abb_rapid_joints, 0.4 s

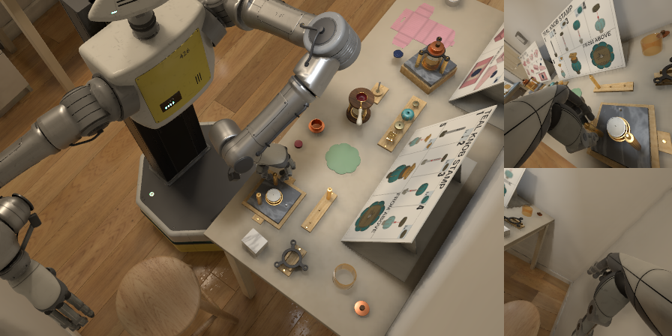R joints -29 78 62 131 90 -87 24, 384 -554 242, 0 0 -100, 100 0 0, 104, tips 9 -10 133, 25 112 135, 7 113 135, -11 113 131. L joints 109 26 -98 112 -96 94 -26, 457 20 69, 0 -1 -100, -65 -76 0, 23, tips 15 -31 134, 25 -70 135, 7 -70 135, -11 -43 71. Torso joints 606. Base. Camera 888 -371 1301, -36 26 -89, 71 70 -8
T_ROB_R: MoveAbsJ [-29.2,77.8,61.7,130.6,89.5,-87.5,24.1], vmax, fine, tool0;
T_ROB_R: g_MoveTo 103.7;
T_ROB_R: Set_thumb [8.8,-10.0,133.1];
T_ROB_R: Set_index [24.9,112.2,134.9];
T_ROB_R: Set_middle [6.5,112.7,135.3];
T_ROB_R: Set_ring [-11.4,113.1,131.4];
T_ROB_L: MoveAbsJ [108.7,26.5,-98.4,111.9,-95.6,94.2,-25.6], vmax, fine, tool0;
T_ROB_L: g_MoveTo 22.6;
T_ROB_L: Set_thumb [15.4,-31.2,134.4];
T_ROB_L: Set_index [25.3,-70.0,135.2];
T_ROB_L: Set_middle [6.9,-70.0,134.8];
T_ROB_L: Set_ring [-10.8,-43.4,71.1];
Set_torso [605.7];
Set_base [0.0,0.0,0.0];

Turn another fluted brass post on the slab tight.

T_ROB_R: MoveAbsJ [-29.2,77.9,61.8,130.6,89.6,-87.6,24.2], vmax, fine, tool0;
T_ROB_L: MoveAbsJ [105.9,23.4,-101.7,94.1,-70.4,99.0,4.1], vmax, fine, tool0;
T_ROB_L: Set_thumb [15.2,-31.4,134.4];
T_ROB_L: Set_index [25.4,-70.6,135.1];
T_ROB_L: Set_middle [6.9,-70.1,134.8];
T_ROB_L: Set_ring [-10.8,-43.6,70.3];
Set_base [0.0,-0.1,0.0];
